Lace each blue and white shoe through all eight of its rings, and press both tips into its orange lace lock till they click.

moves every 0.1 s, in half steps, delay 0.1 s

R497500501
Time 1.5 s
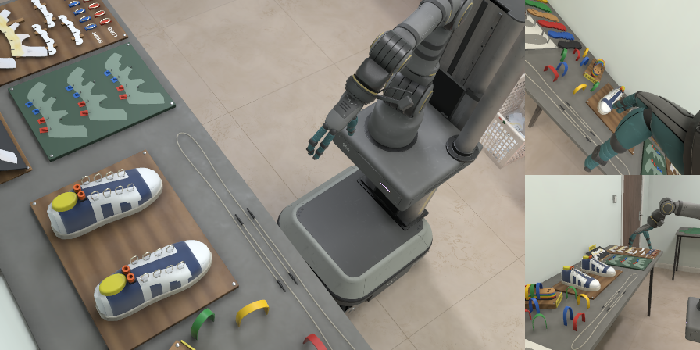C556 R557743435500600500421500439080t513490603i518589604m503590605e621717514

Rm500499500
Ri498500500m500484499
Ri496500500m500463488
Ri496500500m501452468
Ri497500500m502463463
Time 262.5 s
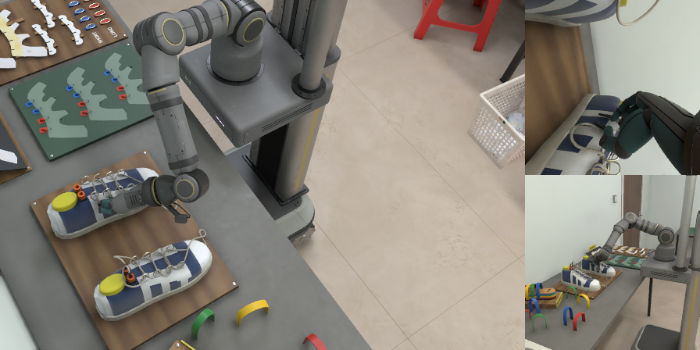C556 R441800428448572545420476445004t515527591i515552591m505537562e466727485

hold
hold
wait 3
R493504506500490491500e484494521
R489510510500480482500
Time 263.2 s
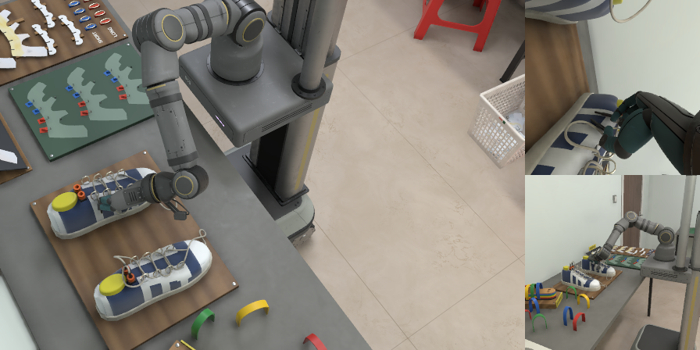C556 R440799429448572545420477445004t515527591i515552591m505537562e465725486

R485514513500480482500
R489514510t499503500i500497500
Rt500506500i501495500
R496504503
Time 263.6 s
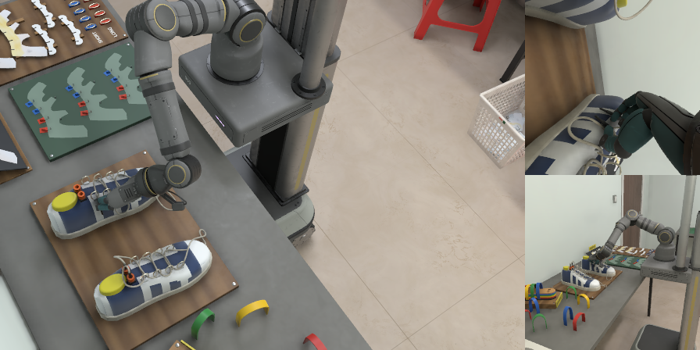C556 R439802430450577540424483438002t515528591i515551592m505537562e462723491

Rt500504500i500495500
Rt500503500i500495500
Ri499500500
Rt500501499i500498499
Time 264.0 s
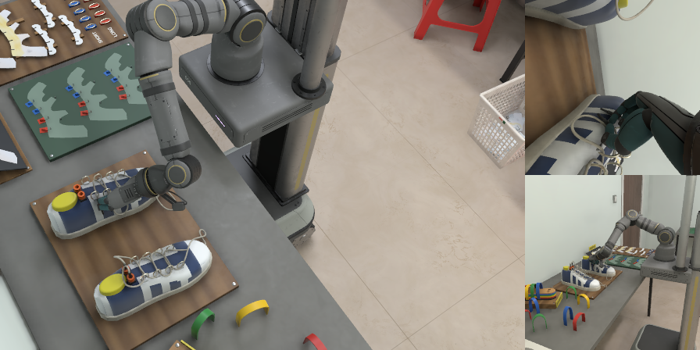C556 R439802430450577540424483437000t514532591i515546592m505537562e462723491

Rt501504497i501495497m500500498
R496498503497502501500i501495498m500500497
R504488495482504505500
R511478490466508511500i501495498m500500497
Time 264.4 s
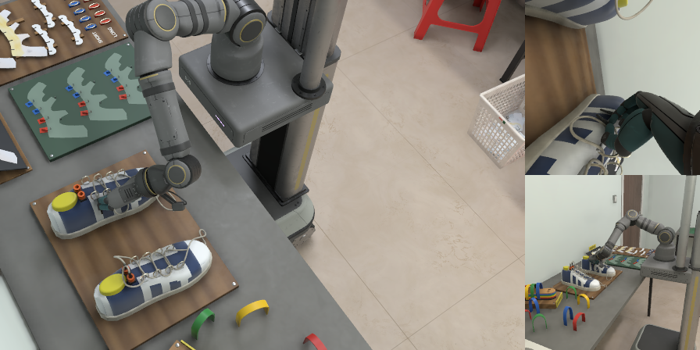C556 R439802430450577540423483438000t515532590i516546591m505537560e462723491

R514466489453518511500t500505498
R511458492449530505500t500503498i500497498m500500497
R504452497449544496500
R497450501450556488500m500500498e494498508
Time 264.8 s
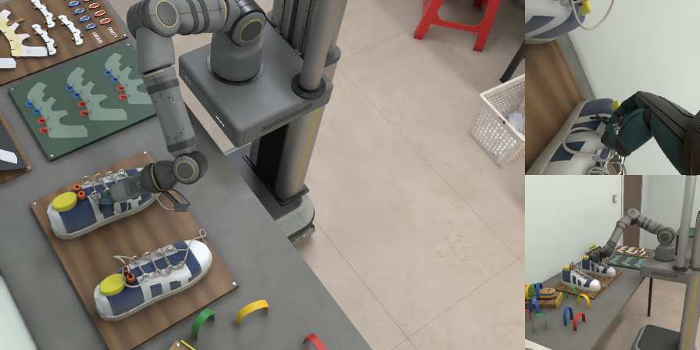C556 R441796428450583525418465455000t515531591i516545592m505537557e462721491

R494450504451564482500e491502509
R493452506452568480500e489506508
R493458506452570480500
R493466506456570481500
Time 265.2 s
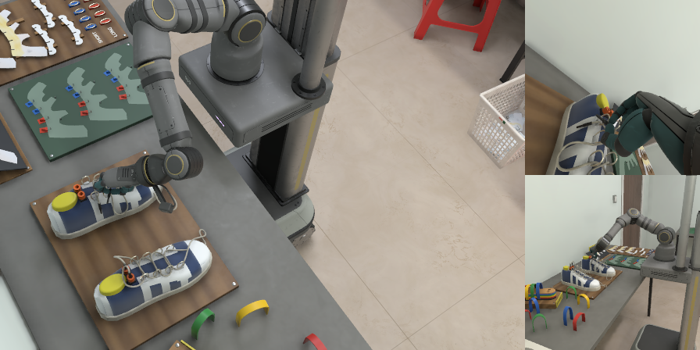C556 R441788428467593514406467499000t515531590i516545592m505537556e461721493

R493476506461572484500e510498489
R489480506467576487500e523490480
R486482507471578486500e529488476
R483484508471578486500e521496479
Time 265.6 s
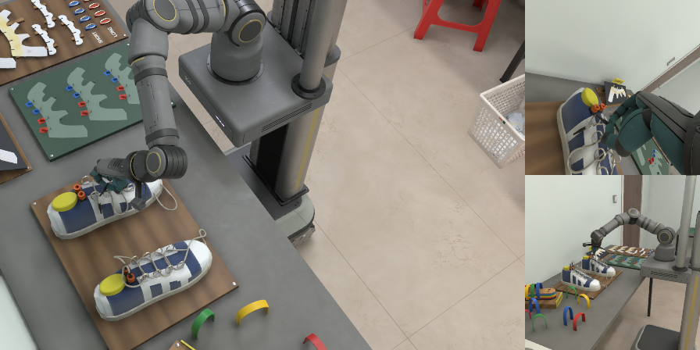C556 R440784428480598503413481546000t515531590i516545592m505537556e462721492

R481486509471576486500e507508486
R479488508473576487500e504512486
R479490508473578487500e502512490
R481492509471578486500t501504498e499510493
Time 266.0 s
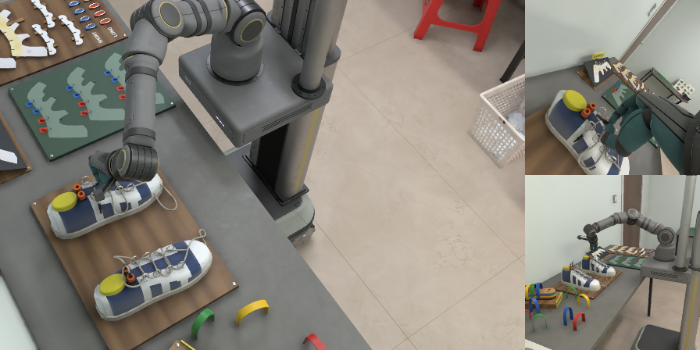C556 R437782429488599494443498582000t515531590i516545592m505537556e464721489

R483492508471578486500t501505498i501496498m500501499e491516500
R485496508471578486500t500504498m500501498
R488498507467580487500t500503499i501497499m500500499
R492502507462584487500
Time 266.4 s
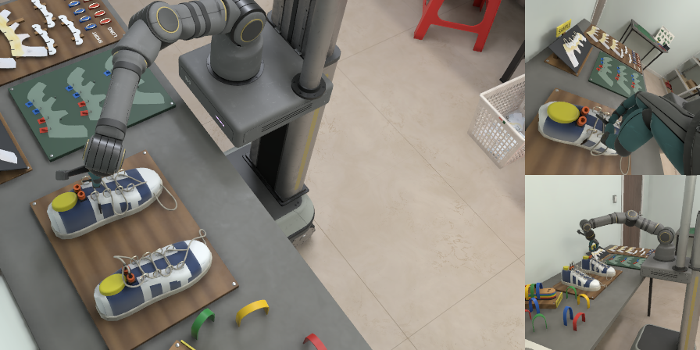C556 R434781429490598481487517598000t515532590i516545592m505538554e463724489

R494504508458588487500m500500501
R496506509456592486500i500497498
R497510507456592486500t500504498e458490580
R498512508458586487500i500496497m500500499e464486582
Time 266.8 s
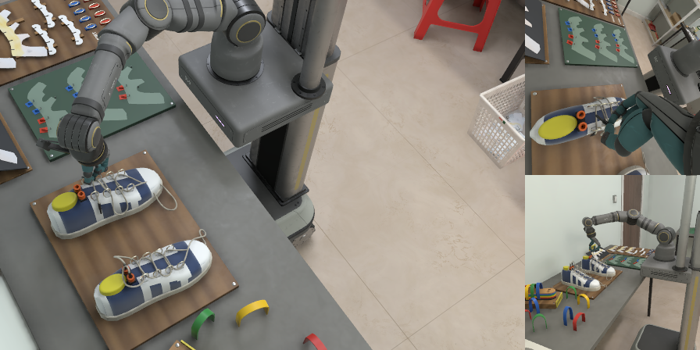C556 R433782430484593466532537587000t515531591i516545592m505537555e458723496

R497516505466570488500t501506497i501495497
R498520504475552493500m500500498
R498530499485530495500t501507496i501494496
R496538498t500505498i500496498
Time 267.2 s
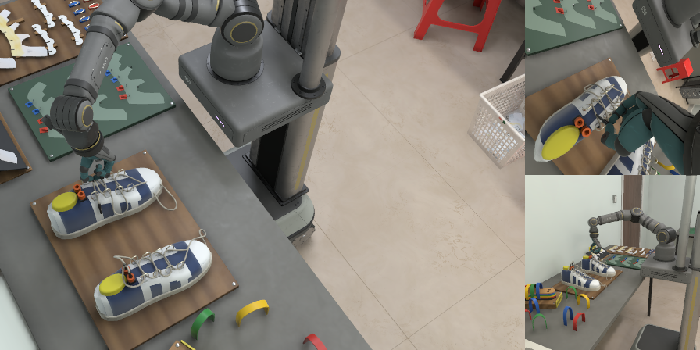C556 R432784430473586457568549554000t515532590i516545592m505537554e453721508

R496532498t500503498i500497498
R497518501m500500501
Rm500500502
hold
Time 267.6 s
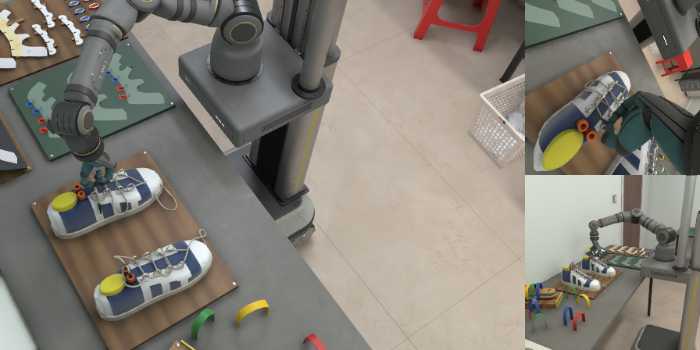C556 R432790430471585455572550549000t515532590i516545592m505537553e451723509

hold
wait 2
R497510501511506514500
R496518503521510525500
R491520509525512527500
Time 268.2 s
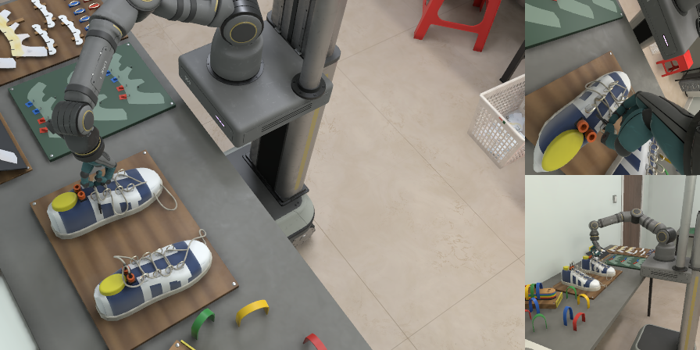C556 R432790430470585457571550549000t515532590i516545591m505537555e452723509

R488512516522512519500
R484508521518512513500
R484508519519512511500
R484508515517512510500
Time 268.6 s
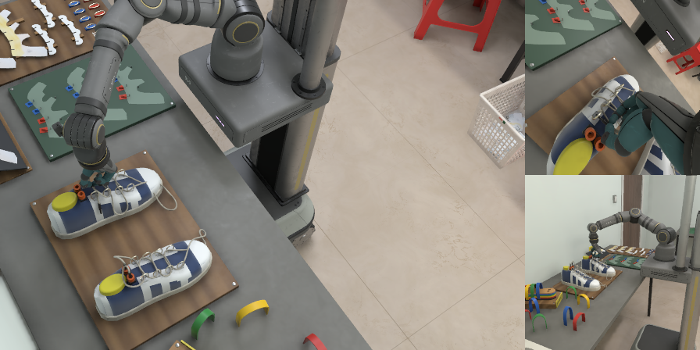C556 R430793432457585469568553551000t515532590i516545591m505537555e454721504

R488508512515512509500t500502499i501498499
R492504507510508507500t500501500i500499500
Rt500499500i500501500
Rt500498500
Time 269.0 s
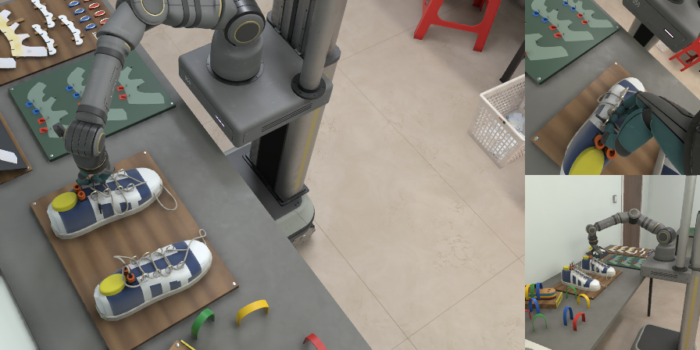C556 R427794435449584482568552551000t515532590i516545592m505537555e456722500

Rt500497500i500502500
Rt500496500i499506500m500500502
Rm500501503
Rm500499506
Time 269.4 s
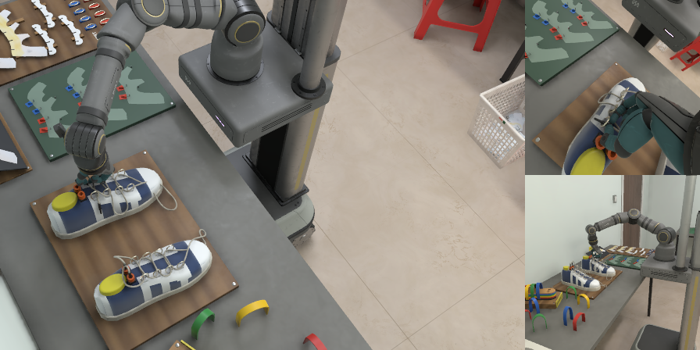C556 R427794435449584483568552552001t515529590i516548592m505537555e456722500

Rm500499504
Rm500499503
R500498500m500500502
R507490503498500499500
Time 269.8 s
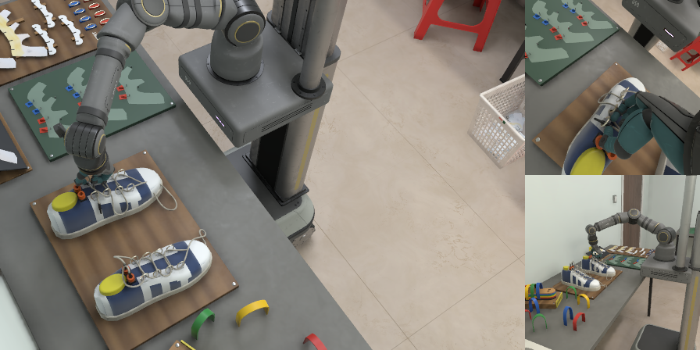C556 R427794435449584483568552551005t515527590i515552592m505536560e456722500

R513478506496498494500m500500502
R513472510486492478500
R505474513476484458500
R495482515463476443500
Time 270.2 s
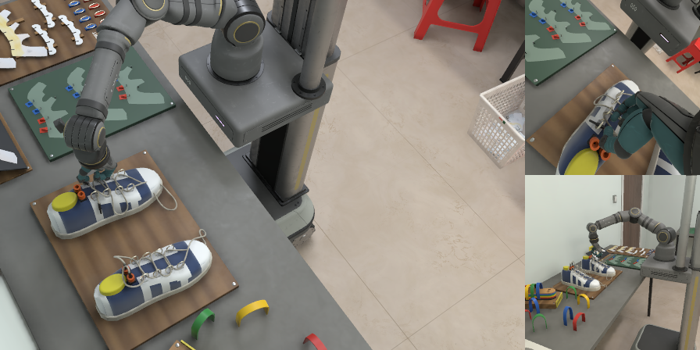C556 R429791436455586478570550551005t515527590i515552592m505536562e455721502

R490490517455472437500
R483496523448470442500
R477502529445470452500
R471516528449474463500
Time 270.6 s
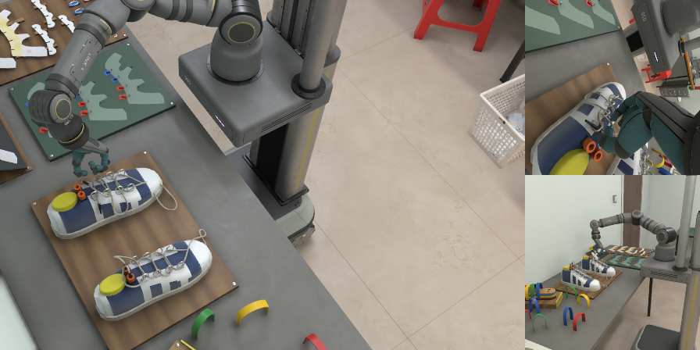C556 R429790438492586450577537552005t515527590i515552592m505536562e448726514

R472528522456478471500e476574546
R481526513471486482500e484558525
R491516505e493532514
Re497512505
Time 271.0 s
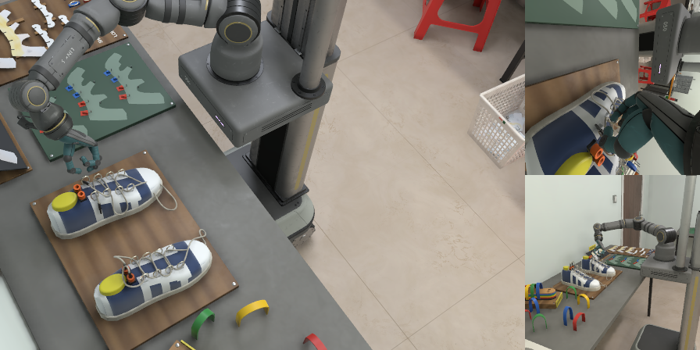C556 R425793441513572431577536552005t515527590i515552592m505536562e443738522

hold
hold
hold
hold
R493510492506478505500
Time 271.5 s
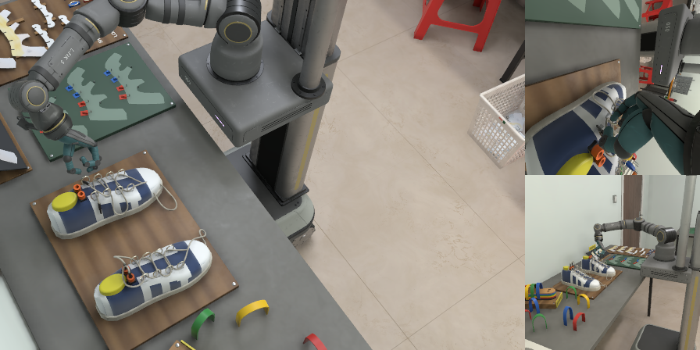C556 R425793441513571431577537552005t515527590i515552592m505536562e443739523

R487520485514462509500
R490526480514462509500
R498522481t500502500i501497500
R502514490t500504500i501495500
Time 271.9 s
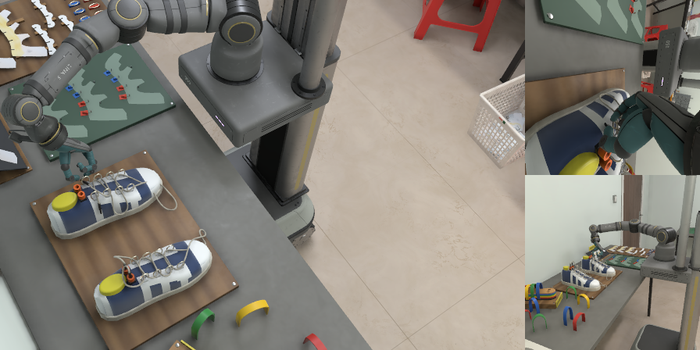C556 R424796439521575438566536566005t515527590i515552592m505536562e445742512

Rt500504500
R500500500500500500500t500503500i500495500
Rt500503500i500495500
Rt500503500i501495500
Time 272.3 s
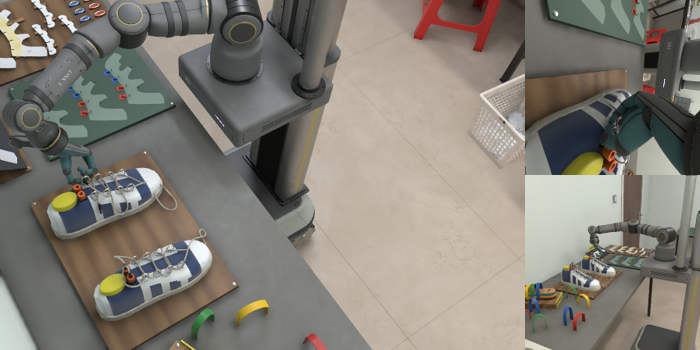C556 R424798438522576439564536568000t515531590i516547592m505536562e445743510

Rt500501500
Rt500501499i500498498m500500499
Rt500504497i500496496m500500498
Rt501506496i501494496m500500497
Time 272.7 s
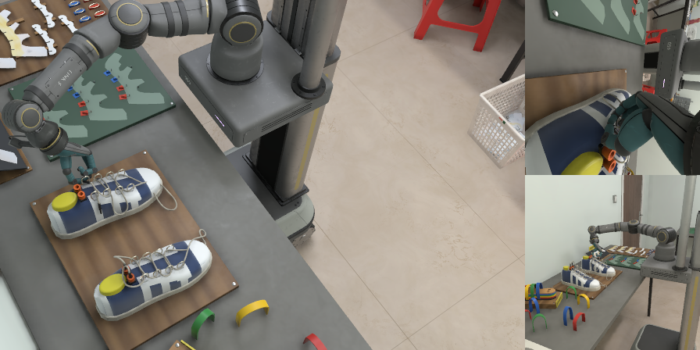C556 R424798438522576439564536568000t515531591i516544592m505536562e445743509

R499500502i501495497m500500497
R497506507501506494500t501506497i501494497m500500497
R495512511501510487500m500500497
R493520514504516482500
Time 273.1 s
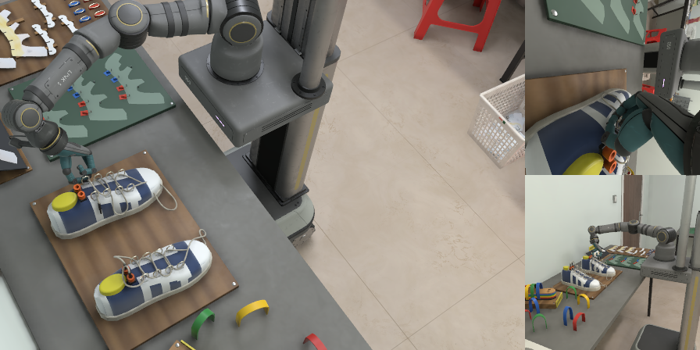C556 R424798438523576439565535567000t515532590i516543591m505536558e445743510

R495524515503516479500m500500497
R496528514504518478500
R497528512504518478500
R498528508504516482500m500500498
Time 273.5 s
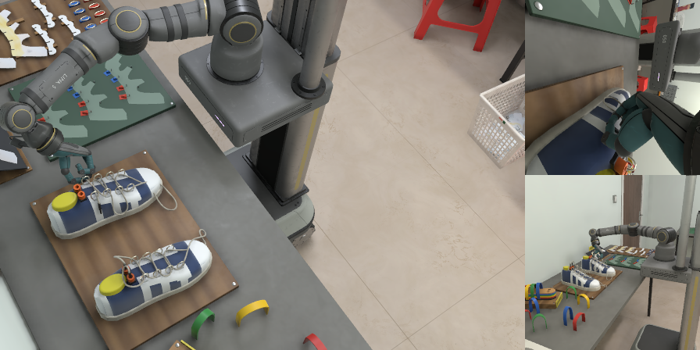C556 R423802440525575438574526562000t515532590i516543591m505537556e445748509

R498524508502514486500t501505498i501496498
R499516506502508490500t500502499i500498499m500500499
Rt500499500i500501500m500500501
Rt500498500
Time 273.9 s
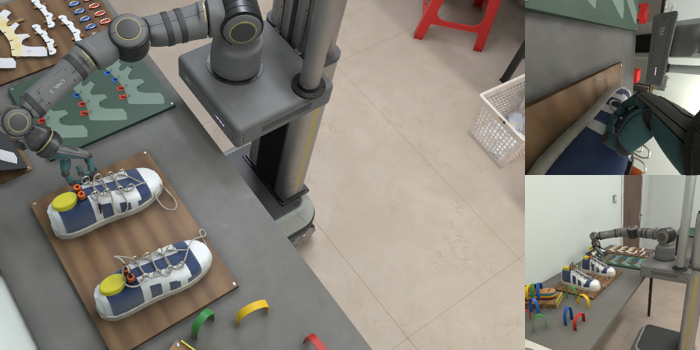C556 R423806442528573438582516555000t515532590i516544592m505537554e445752508

R500498500t500497500i500502500
Rt500495500i499506500m500500502
Ri499507500m500500504
Rt500498500m500500505
